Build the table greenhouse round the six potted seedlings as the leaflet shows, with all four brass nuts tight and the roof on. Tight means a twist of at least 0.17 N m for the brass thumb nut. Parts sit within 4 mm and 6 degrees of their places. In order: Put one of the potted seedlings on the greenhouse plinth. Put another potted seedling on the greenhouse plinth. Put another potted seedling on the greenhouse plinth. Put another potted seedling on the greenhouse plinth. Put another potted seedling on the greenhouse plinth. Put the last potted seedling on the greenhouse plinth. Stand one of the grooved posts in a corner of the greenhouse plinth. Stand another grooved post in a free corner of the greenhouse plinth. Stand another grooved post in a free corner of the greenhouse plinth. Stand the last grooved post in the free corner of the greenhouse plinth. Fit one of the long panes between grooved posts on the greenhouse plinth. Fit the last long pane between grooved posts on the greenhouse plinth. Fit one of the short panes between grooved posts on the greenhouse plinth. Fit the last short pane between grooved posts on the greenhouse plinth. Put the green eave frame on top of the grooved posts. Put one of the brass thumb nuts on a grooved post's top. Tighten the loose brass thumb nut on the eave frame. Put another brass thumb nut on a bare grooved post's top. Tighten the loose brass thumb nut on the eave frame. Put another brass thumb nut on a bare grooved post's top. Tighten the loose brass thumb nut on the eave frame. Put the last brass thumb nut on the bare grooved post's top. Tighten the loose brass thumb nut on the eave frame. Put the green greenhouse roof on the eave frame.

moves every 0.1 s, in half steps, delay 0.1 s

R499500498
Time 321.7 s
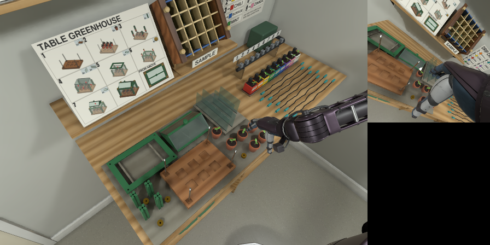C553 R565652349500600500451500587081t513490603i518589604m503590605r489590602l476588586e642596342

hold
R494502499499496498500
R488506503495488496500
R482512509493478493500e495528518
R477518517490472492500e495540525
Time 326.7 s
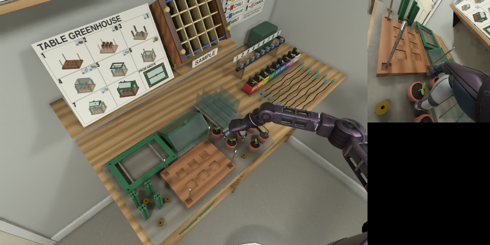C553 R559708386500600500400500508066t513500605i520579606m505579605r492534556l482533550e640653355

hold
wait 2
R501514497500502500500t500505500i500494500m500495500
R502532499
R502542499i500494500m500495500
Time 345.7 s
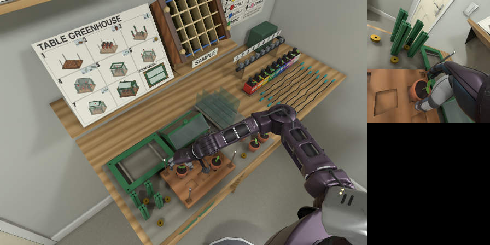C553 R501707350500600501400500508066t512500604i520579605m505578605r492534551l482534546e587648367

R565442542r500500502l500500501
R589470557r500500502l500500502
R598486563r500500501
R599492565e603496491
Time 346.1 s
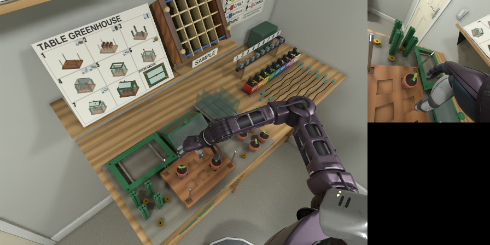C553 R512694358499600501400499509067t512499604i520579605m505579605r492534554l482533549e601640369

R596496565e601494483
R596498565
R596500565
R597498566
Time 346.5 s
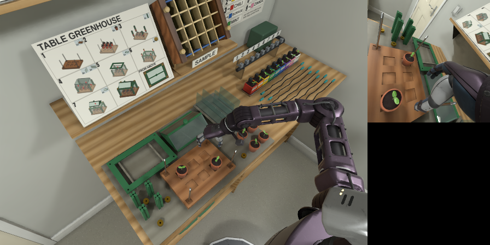C553 R532694371499600501400499508067t512499604i520579605m505579605r492534555l482533550e621640366

R596502565
R596506565
R598512563
R596520565e546502475
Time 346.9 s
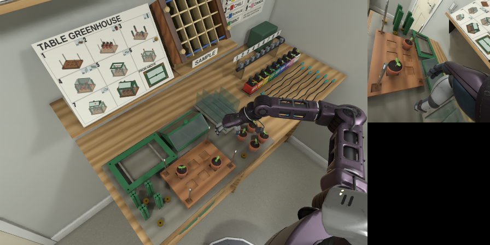C553 R552694384499600500400499508067t512499604i520579605m505579605r492534555l482533550e637642360

R592532562
R577542553
R553552535
R529548519
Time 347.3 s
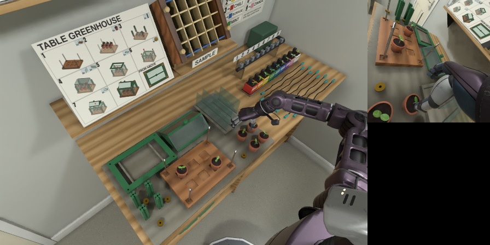C553 R570700396499600500400499508067t512499604i520579605m505579605r492534555l482533550e644643355

R512534507
R500518500
hold
hold
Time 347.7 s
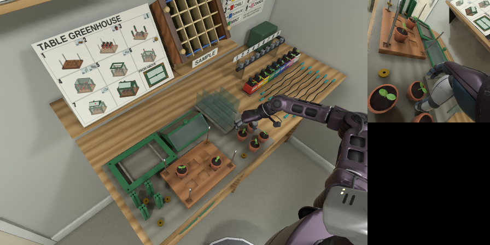C553 R575707399500600500400500508067t512499604i520579605m505579605r492534555l482533550e644645355

hold
R498514497499500498500t500506500i500495500m500495500
R496530498
R496542498i500495500m500495500
R499544498t500505500i500495500m500495500
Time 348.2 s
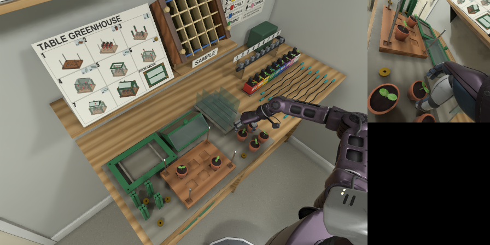C553 R574710399500600500400500508059t512503604i520576605m505575605r492534555l482533550e642646356

R501536497t500505500i500495500m500495500
R501524497t500505500i500495500m500495500
R499512498t500505500i500495500m500495500
Rt500505500i500495500m500495500
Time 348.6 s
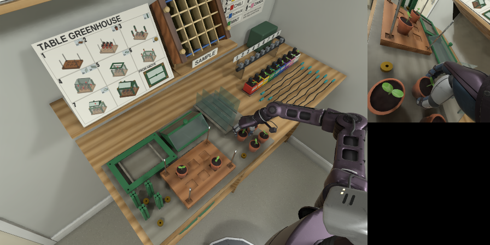C553 R574718399500600500400500508048t512509604i520570605m505570605r492534555l482533550e641648357

Rt500499500i500498500m500499500
Rt500504500m500499500
Rt501509499i499497500m500497499r500500498l500500498
Rt501513499i499495500m500495499l501500498
Rm500494499r500500497
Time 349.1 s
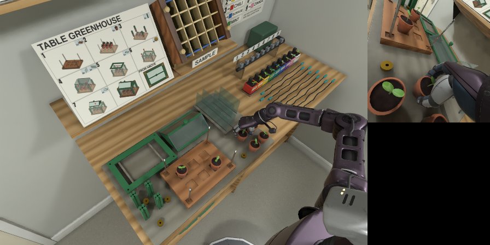C553 R574718399500600500400500508044t512511604i520568605m505568605r492534555l482533550e641648357

R498492497t501512498i499493499m500493498l501500498
R498478497r500500498
R499456498m500493499r500500498l500500498
R499432498r500500498l500500498
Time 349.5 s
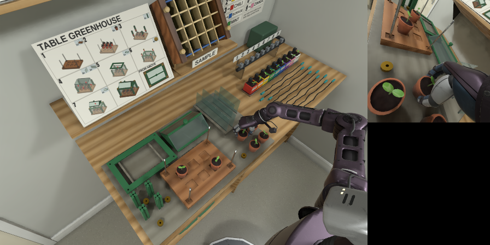C553 R574717399500600500400500508043t513511604i520567605m505567605r492534552l483533547e641648357

R488414493
R474406481t500513499m500494499r500500498l500500498
R451418467
R428438454e483482514
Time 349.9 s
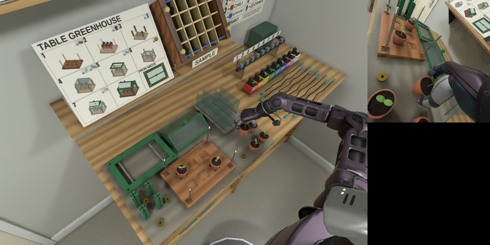C553 R572702398500600500400500508043t513511604i520567605m505566605r492533550l482533545e644644355

R413464442r500501499l500501499
R406478439
R404488435498500501500
R402492437i500494499r499501499l500501499
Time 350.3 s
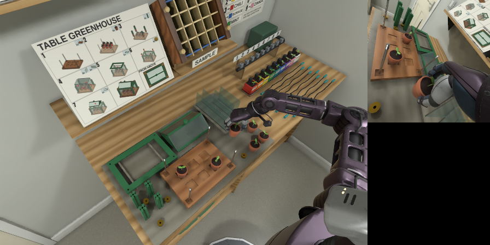C553 R556693388501600500400501508043t512511604i520567605m505566605r492534548l482534544e638641359

R404498435
R405504437
R406512434
R408518438r500501499
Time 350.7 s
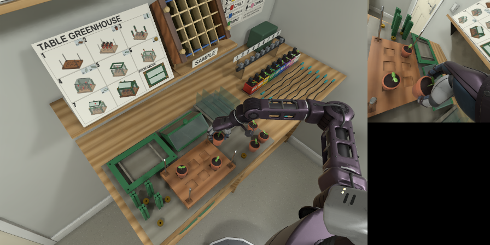C553 R537692376501600500400501509043t512511604i520567605m505566605r491535548l482535543e625642365

R413532442
R421552446e413496513
R439564456
R464564473
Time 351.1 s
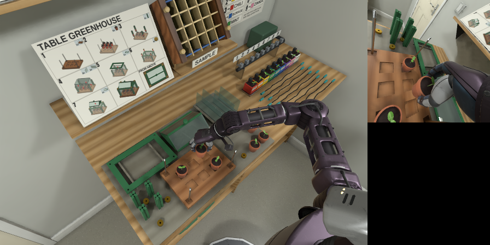C553 R521698366501600499400501509043t512511605i520567605m505566605r491536547l482535543e608643368

R485554488
R497534495
R501518497
hold
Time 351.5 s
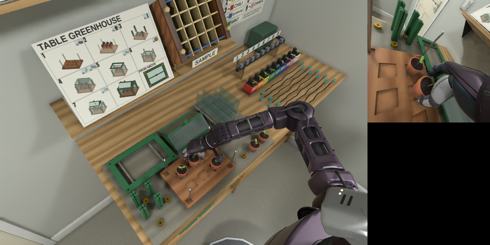C553 R514710361500600499400500509043t512511605i520567605m505566605r491536547l482535543e601647369

hold
hold
hold
R502502499
R502506499503500501500
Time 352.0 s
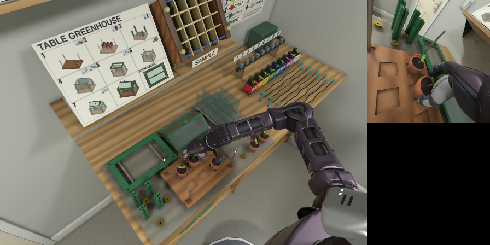C553 R514711361500600499400500509043t512511605i520567605m505566605r491536547l482535543e601648369

R501508497
R501508497
R499510498
R499510498
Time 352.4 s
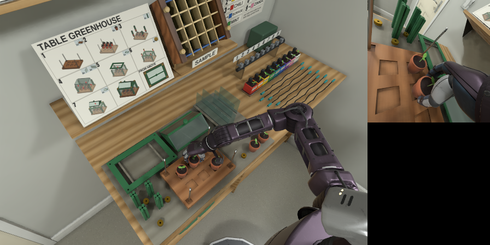C553 R515713361500600500400500509043t512511605i520567605m505566605r491536547l482535543e601649368

hold
hold
R501500497
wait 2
R501498497t500507499i500497500m500497499
